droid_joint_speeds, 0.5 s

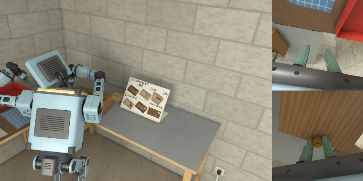R joints 139 0 -90 78 107 -94 -27, 484 70 133, 0 0 -100, -96 -27 0, 24. L joints 146 97 -74 121 111 -95 -1, 377 431 220, 42 -26 -87, 52 85 0, 39. Torso joints 332. Base. Camera -1288 -626 1137, 88 4 -48, 8 -100 6

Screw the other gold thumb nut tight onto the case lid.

[0.13, -0.01, -0.17, 0.00, 0.16, 0.13, 1.82, 1.00, 0.00, 0.00, 0.00, 0.00, 0.00, 0.00, 0.00, 0.64, 0.001, 0.000, 0.000, 0.000]
